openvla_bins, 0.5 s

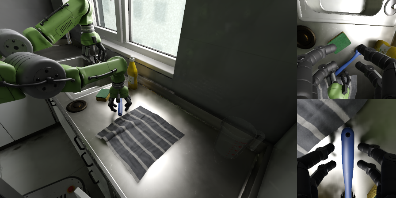R -154 46 762, -6 75 66, -99 5 -15, 41, tips 19 -28 146, 18 28 147, -18 28 146, -18 -28 147. L -290 -216 768, 2 76 65, 70 -48 54, 36, tips 18 26 147, 18 -26 147, -18 -26 147, -18 26 147. Camera 513, 5 -81 -59

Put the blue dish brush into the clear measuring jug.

127 131 131 128 128 128 70 128 131 128 128 124 128 128 125 128 128 132 128 128 128 128 128 128 128 73 128 128 128 128 128 128 128 128 128 128 128 128
